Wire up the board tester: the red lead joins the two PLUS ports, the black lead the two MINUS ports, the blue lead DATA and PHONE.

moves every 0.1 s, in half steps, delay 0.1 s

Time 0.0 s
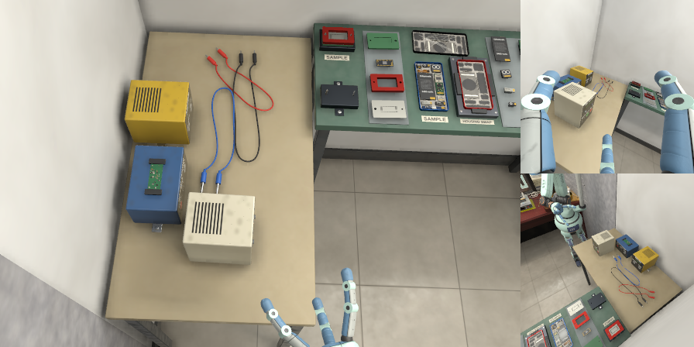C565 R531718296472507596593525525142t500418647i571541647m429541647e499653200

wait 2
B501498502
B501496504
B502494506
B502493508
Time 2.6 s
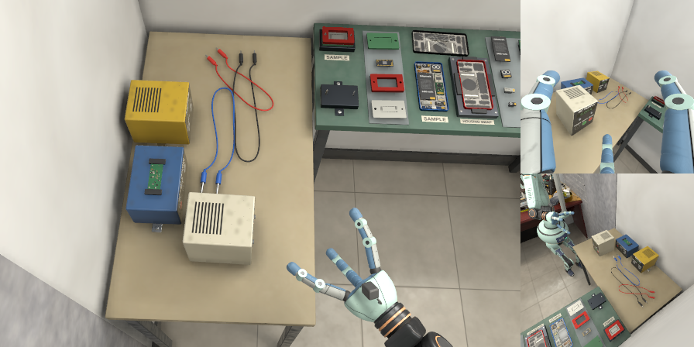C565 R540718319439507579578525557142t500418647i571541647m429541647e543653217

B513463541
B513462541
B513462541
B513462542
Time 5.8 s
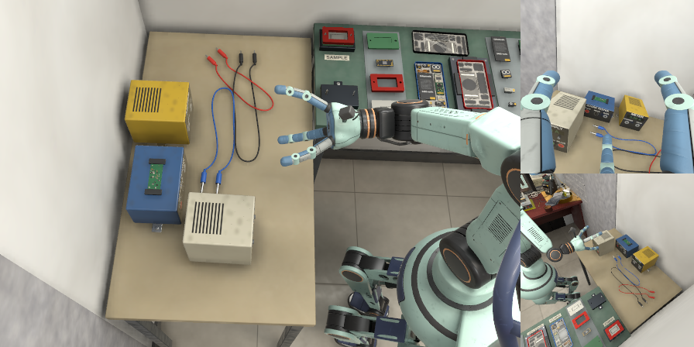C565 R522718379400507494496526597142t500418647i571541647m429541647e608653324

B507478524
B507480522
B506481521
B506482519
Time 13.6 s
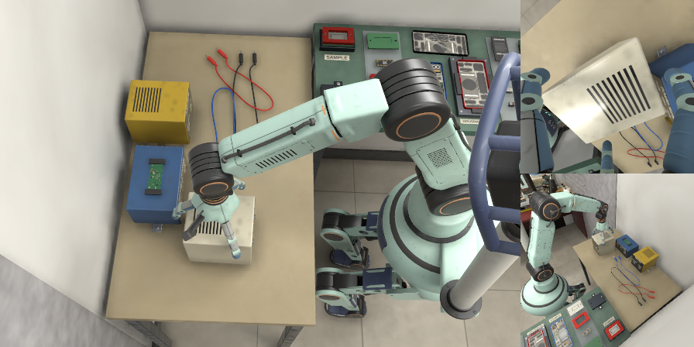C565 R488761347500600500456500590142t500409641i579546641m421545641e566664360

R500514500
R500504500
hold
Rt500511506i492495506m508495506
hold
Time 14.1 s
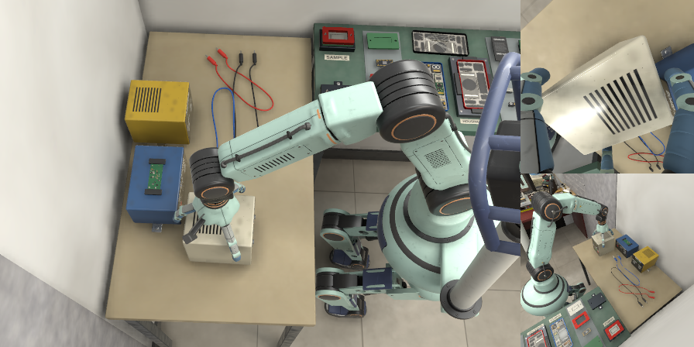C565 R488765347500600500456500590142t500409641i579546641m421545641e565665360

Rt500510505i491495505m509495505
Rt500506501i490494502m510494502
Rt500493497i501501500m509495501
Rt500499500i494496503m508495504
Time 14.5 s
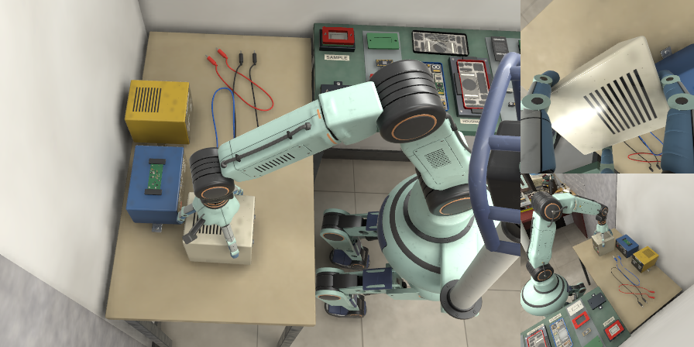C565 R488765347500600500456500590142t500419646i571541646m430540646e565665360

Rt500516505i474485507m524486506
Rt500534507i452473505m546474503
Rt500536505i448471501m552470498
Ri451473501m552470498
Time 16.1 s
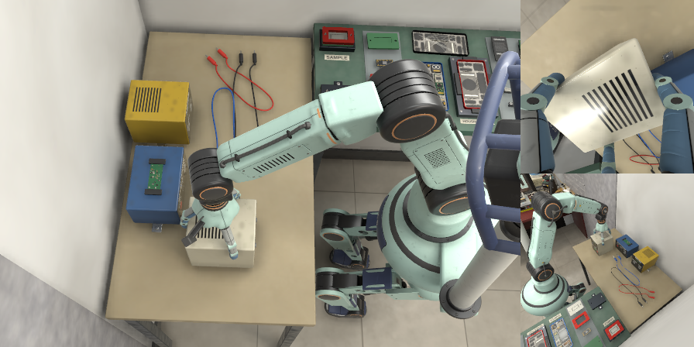C565 R488763344501600497455503589131t500425647i563536648m439540648e565665360

R507488475
R505488479
hold
hold
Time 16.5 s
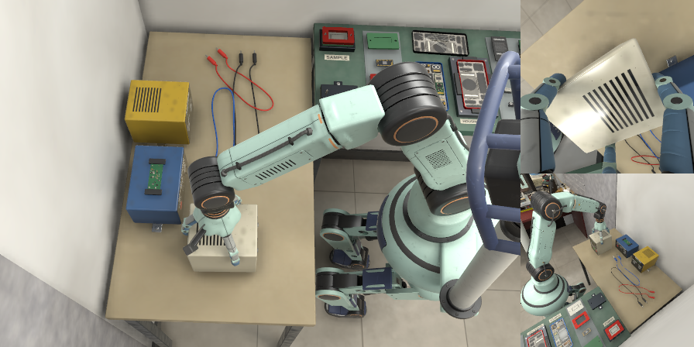C565 R489763340502600498455503589131t500427648i564536648m440542648e565665359

hold
hold
R503496493501502504500t500514503i476487504m524482504
R503500495505502505500t500501500i500500501m500500501
R505504495t500498500i502501500m498501500
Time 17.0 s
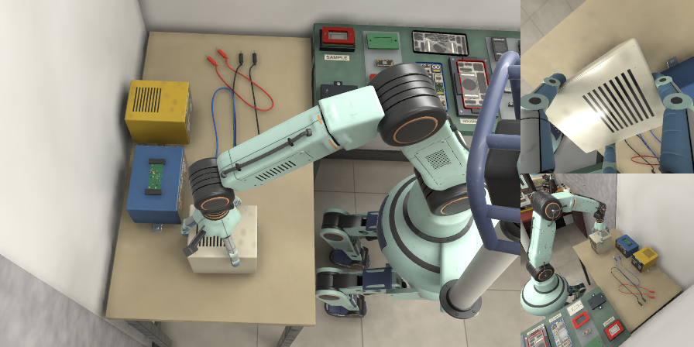C565 R489763340502600498454502589132t500426648i564536648m439543648e565665358

R505506495t500496500i503501500m497501500
R505504493t500486496i508502496m492500497
R503504493t500487495i510504495m490500496
R503502493i510505494m486494496
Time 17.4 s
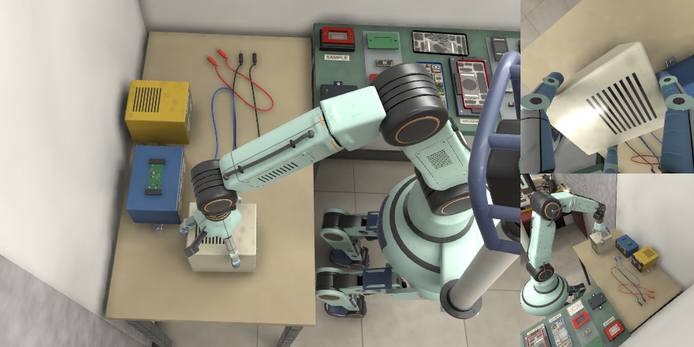C565 R489764340500600499455501589142t500421647i571541646m433551645e565665358

R502496498i504503497m488494497
R500486500i500501500m491493498
R500474500m495495499
R500460500m500498500
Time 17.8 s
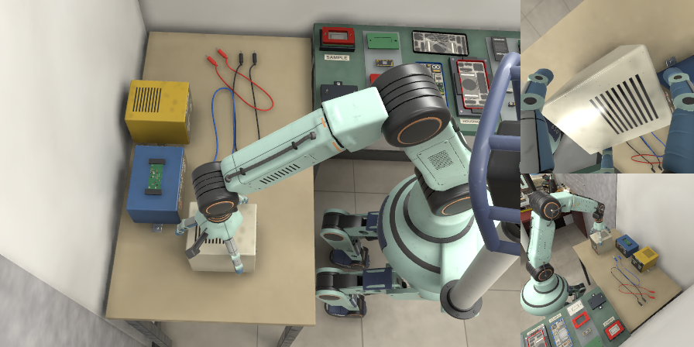C565 R490763339500600500455500589142t500411643i578545642m419546640e566664358

R500452500m505500503
R500454500m506501503
R500462500
R500476500
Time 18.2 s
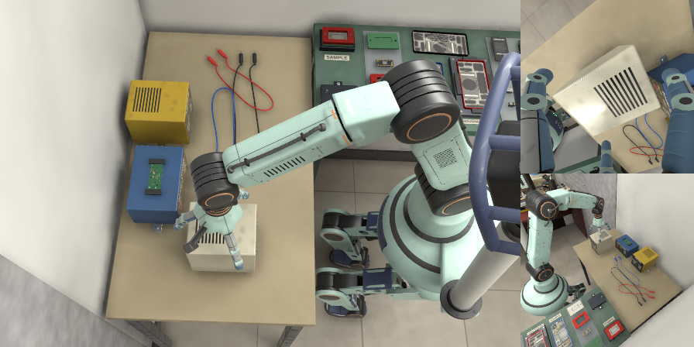C565 R490754339500600500455500589142t500411643i577545643m420544642e569662359

hold
Rm501500500
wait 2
Rt500501500i499499500m501500500
Rt500503502i497498502m502499502
Rt500505503i495497503m504498503
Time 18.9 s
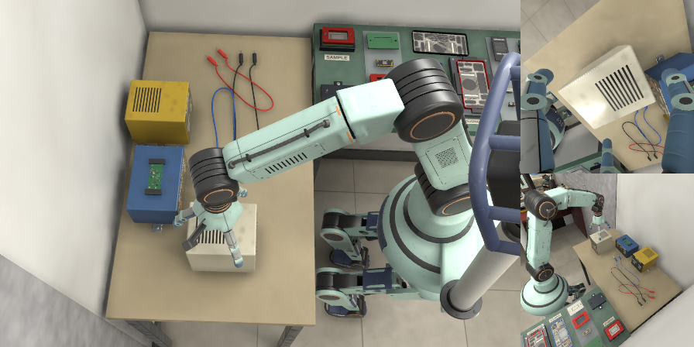C565 R490751339500600500455500589142t500412643i577544643m424544643e570662359

Rt500505503i495497503m505497503
Rt500504502
hold
hold
hold
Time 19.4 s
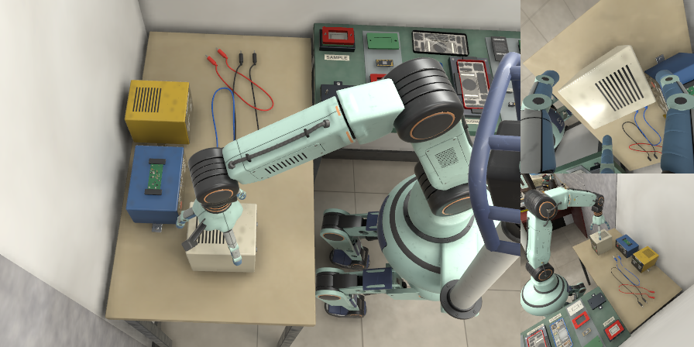C565 R490751339500600500455500589142t500418647i572541646m429541646e570662359

R496502513500484500500t500505500i493497501m506496501
R492502525500468500500t500512500i488494501m511493501
R488502532500458500500i489494500m511494500
R487502534500452500500t500509499i491494499m509495499
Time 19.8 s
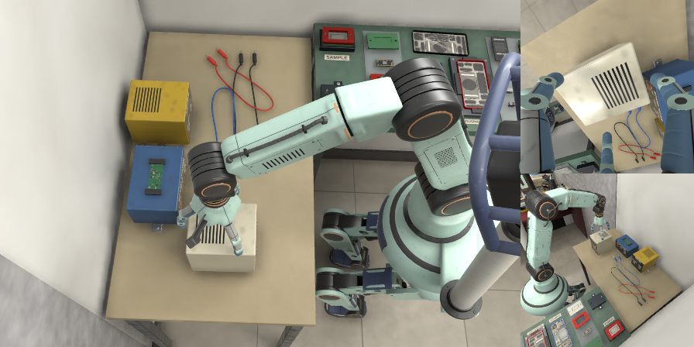C565 R489751343500600500442500581130t500426647i563537647m437536647e570662360

R486504540502446500500t500506499i491494499m509495499
R486504544502442500500t500505500i490494500m510494500
R484504547500438500500t500506500i489494500m511494500
R485504549500436500500t500507500i489494500m511494500
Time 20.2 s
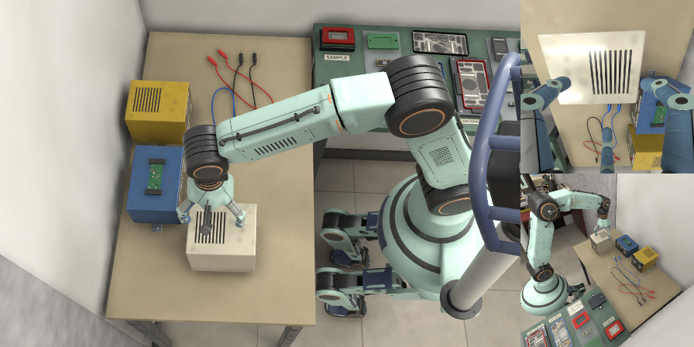C565 R486751352500600500414500550107t500435646i552530646m448530646e568663362

R484504547502436500500t500508500i489494500m511494500
R484504547502438500500t500509500i489494497m511494498
R484504547500438500500t500509500i489494493m510494494
R484504547500436500500t500509500i489494489m510494490
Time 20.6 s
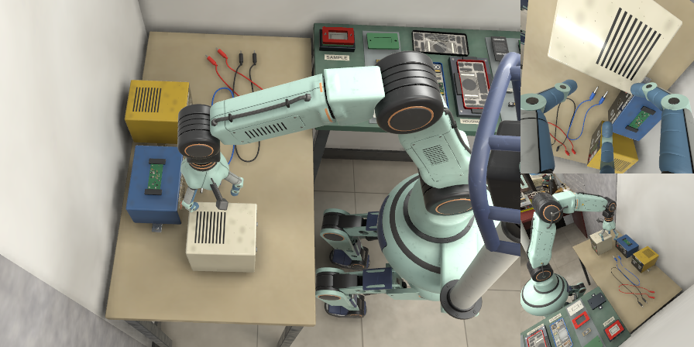C565 R482752362500600500400500505080t500445646i538522645m461523645e565664364

R484504547502436500500t500509500i489494489m511493488
R484504547502436500500t500512495i490494493m510494492
R484506547500436500500t500512492i491494497m509494496
R484508547500436500500t500512489i492495499m508495499
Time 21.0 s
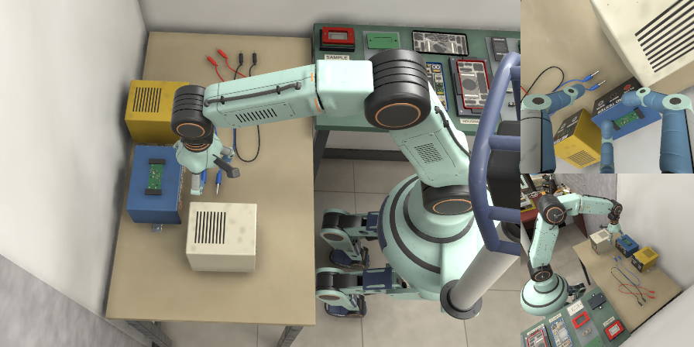C565 R479753373500600500410500457051t500458644i525515633m474515634e562666367

R484514547502438500500t500512490m505497499
R484524547502438500500t500510494i496498500m505497500
R484530547500438500500t500507497
R484532547500438500500t500505500i498499500
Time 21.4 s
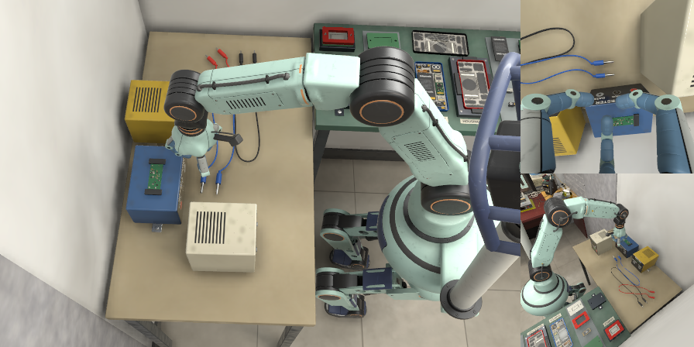C565 R476757383500600500439500421031t500472633i518511633m481511633e558669370

R486530542502442500500t500505500
R489528536502450500500m501500499
R490524532500456500500t500504499i497498498m503498498
R492518525500464500500i500500499m500500499
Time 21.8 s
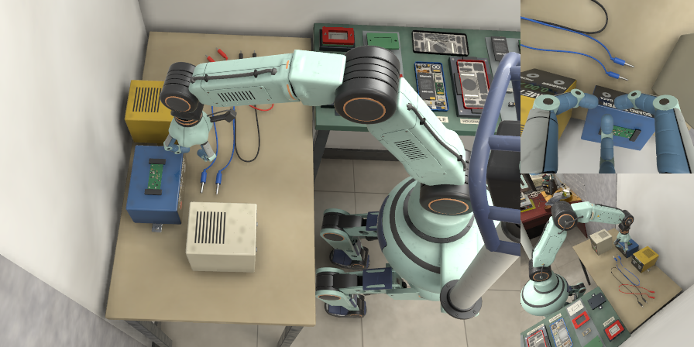C565 R473764392500600500476500403025t500478633i517510633m483510633e553674374

R494510517500480500500t500502500i501500500
Rm499501501
hold
R500500498502500502500
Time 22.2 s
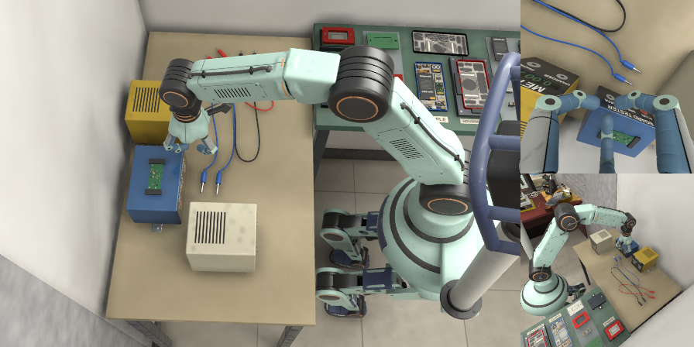C565 R472766395501600500489500401023t500480633i517509632m483510632e551676376

hold
R500500500500500500500
R502502500
R512518498498500500500
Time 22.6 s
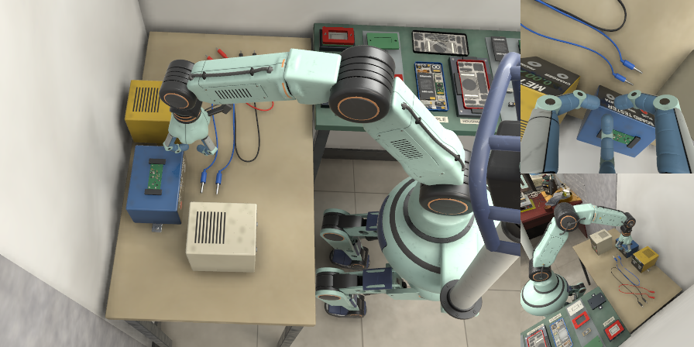C565 R472766395500600500489500401024t500480633i517509632m483510633e552675376

R521536495498498502500
R531554493497498507500
R539570490497500508500
R543576490497500508500
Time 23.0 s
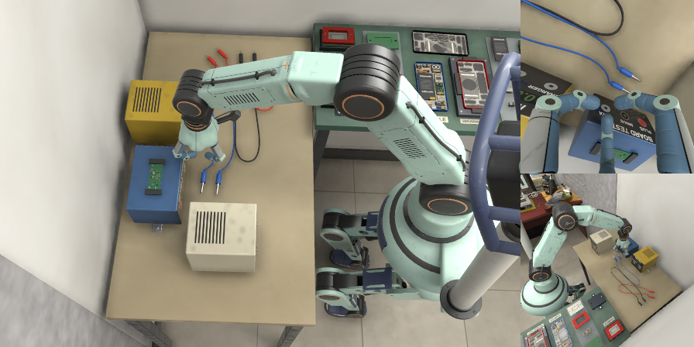C565 R477775393497600499490498401024t500480633i517509632m483510633e554674375

R541574490497498507500
R533568493497498505500
R520558497
R510546499
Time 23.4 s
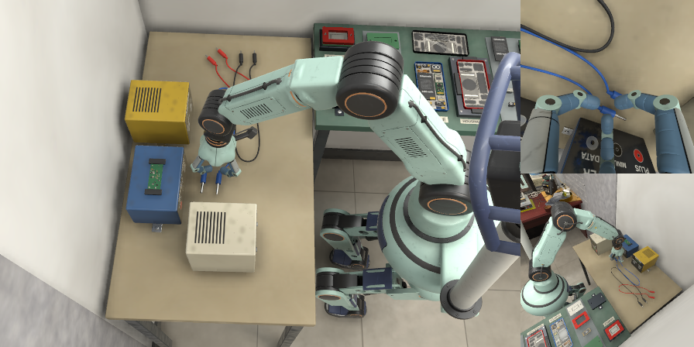C565 R485791392492600497491496400024t500480633i517509632m483510633e555673376

R504532499t500505500i496498500m505497500
R502518500
R500510500t500505500i495498500
Rt500504500i495498500m504497500
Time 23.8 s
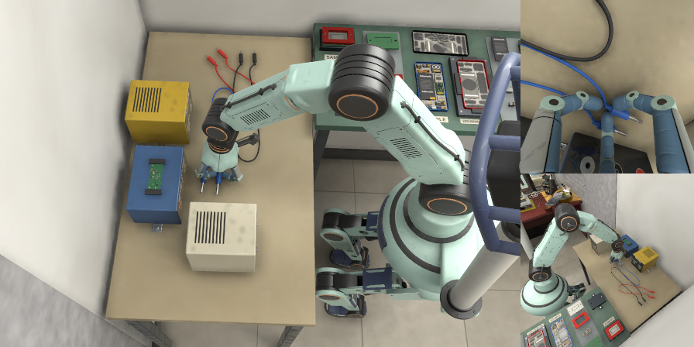C565 R486797391492600496491496401016t500484633i514508633m487508633e552676377

Rt500504500i499500500m499500500
R500504500500500500500t500500499i499500499m501500499
Rt500502498i495498497m505498497
Rt500504497i492496496m508496496
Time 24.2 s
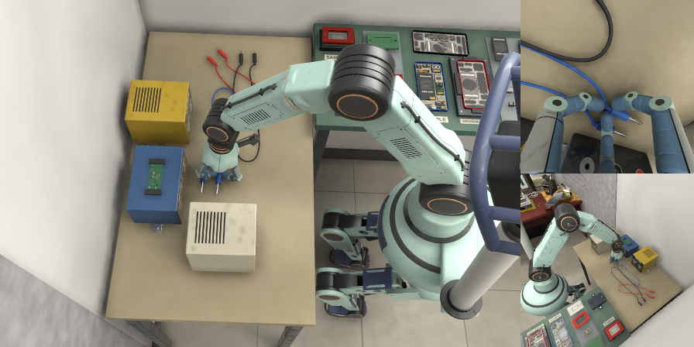C565 R486797391492600496491496400013t500487632i514507633m488507632e552676377

hold
R498500500t500505497i490495494m509495494
Rt500505497m510495494
hold
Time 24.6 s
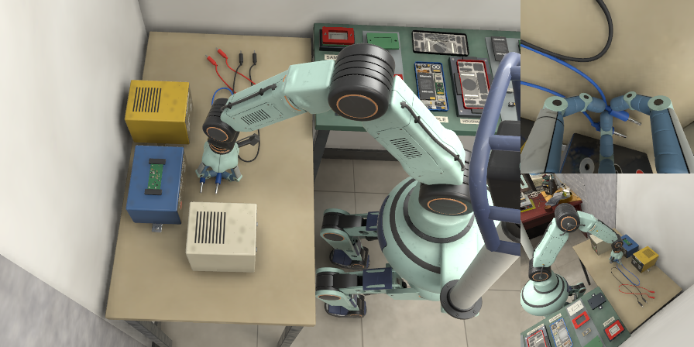C565 R486797391492600496491496401010t500488632i513506632m488505632e552676377

R500498500i491496494
Ri494497497m506499497
Rt500500501i496499499m504500499
Ri497499499m503501499
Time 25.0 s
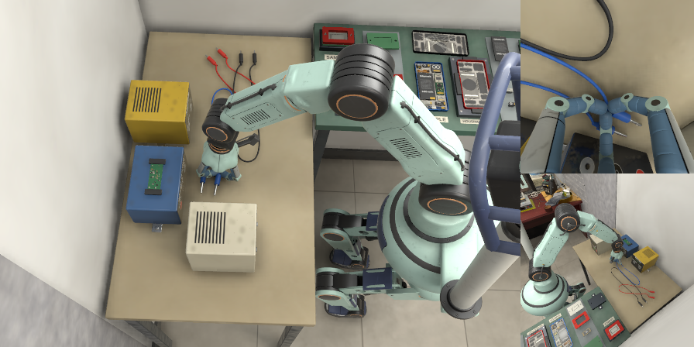C565 R486797391492600496491496401003t500491630i509504631m491503631e552676377

R500494500
R500488500t500501500
R500482500
R500480500m504500498
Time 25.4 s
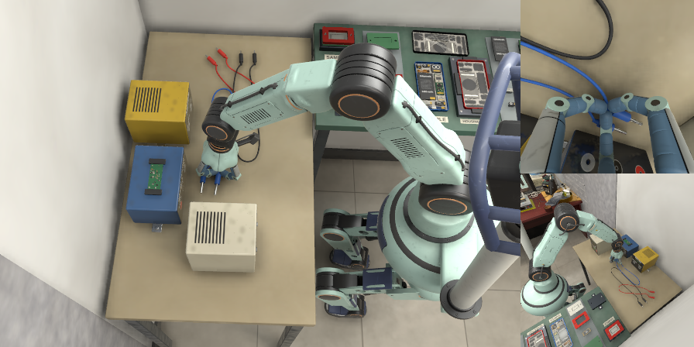C565 R485795391492600496491496401003t500491631i509504632m491503631e552675377

R500476500i496499498
R500470500
R500470500
R500476500
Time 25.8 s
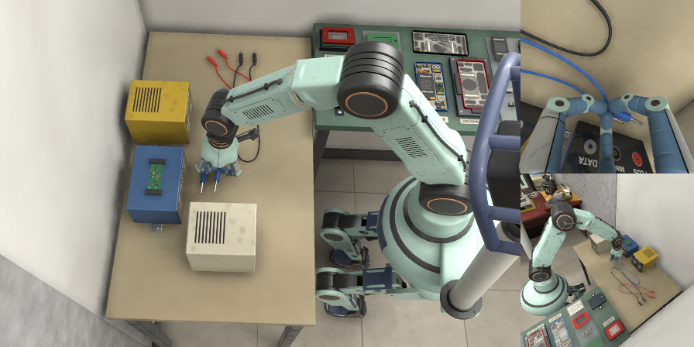C565 R486789391492600496491496400003t500491631i509505632m491503631e555673376

R500486500
hold
hold
hold
R500484512
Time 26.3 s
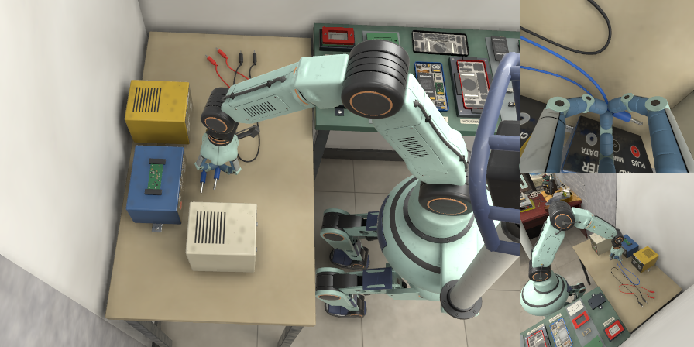C565 R486787391492600496491496400003t500491631i509505632m491503631e556672375

R500466526500502500500
R501454538498510500500
R503452546498518500500
R502466542498528500500
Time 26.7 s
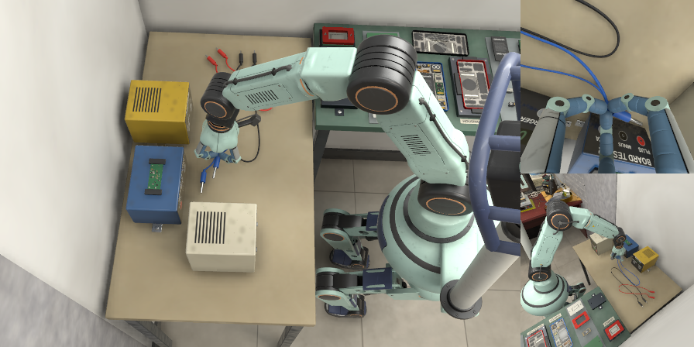C565 R486779398492600496486495401003t500491631i509505632m491503631e559670377

R503488534498536500500
R503498532498544500500
R503500534498550498500
R503500534498554498500
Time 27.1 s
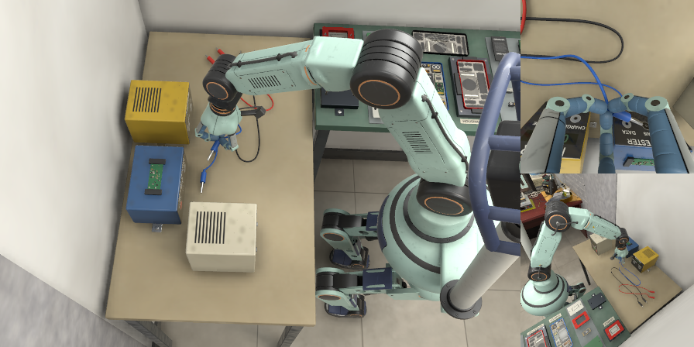C565 R486776405491600497458493410003t500491631i509505632m491503631e561669379

R503502536498558500500
R505502538498560500500i496498498m505499498
R506500540498558498500
R504500540496558499500
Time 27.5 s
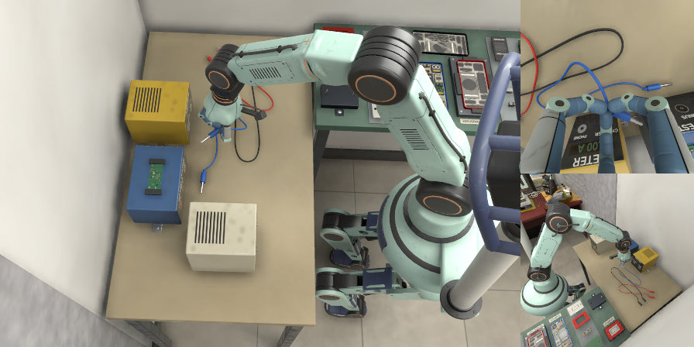C565 R488776414490600499423492436003t500491631i509505632m491503632e561670381

R503500538496558499500t500501500
R503500536497554496500i495498497
R503500532498550498500t500502499
R502506528498544498500
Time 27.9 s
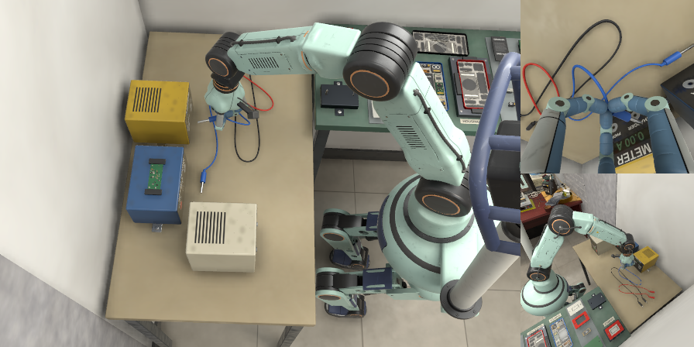C565 R488776422492600500404492474003t500491631i509504632m491503632e559672384

R499514524498536498500i495498498
R494534517498524500500
R489548510500516500500
R490546503
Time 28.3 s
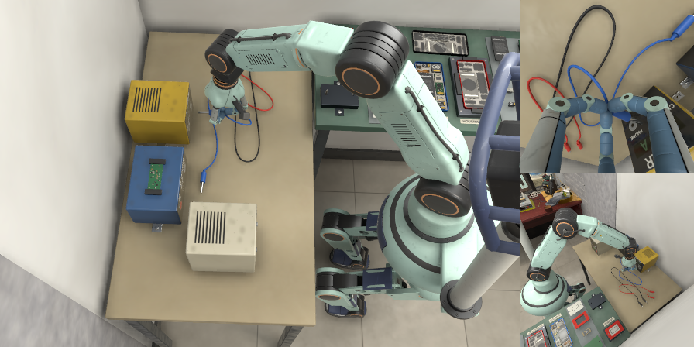C565 R488782426493600500400493498002t500491631i509504632m491503632e557674388

R492532501
R496518501
hold
hold
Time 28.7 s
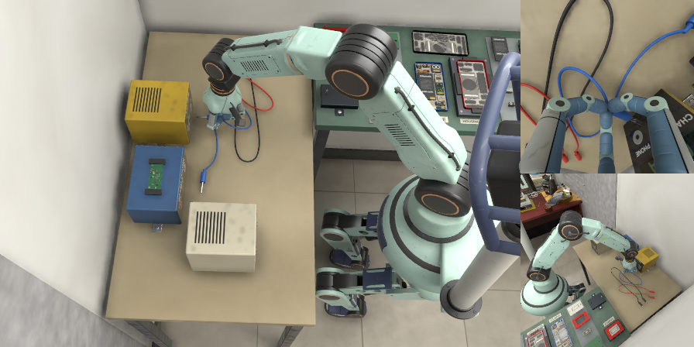C565 R486788427493600500400493499002t500491631i509504632m491503632e553678389

hold
R496498517498500500500
R492498531
R491498534
R492496527
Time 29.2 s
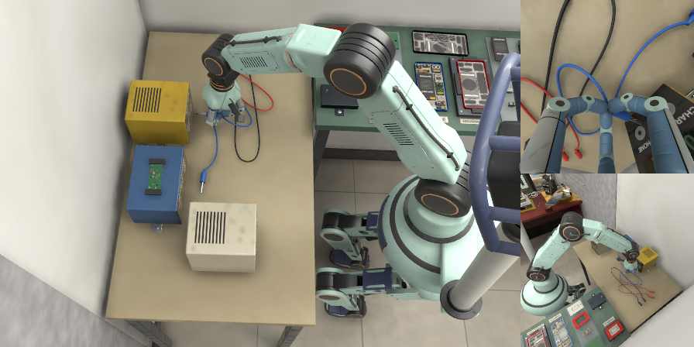C565 R486787430493600499400493499002t500491631i509504632m491503632e552680391

R494498515
R493500505
R490500499
R490500499
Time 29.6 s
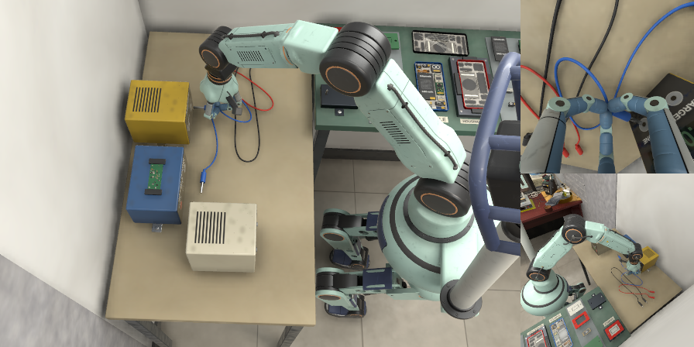C565 R484787434493600499400493499002t500491631i509504632m491503632e551682393

R490500499
R488500500
R486500500
R486500500
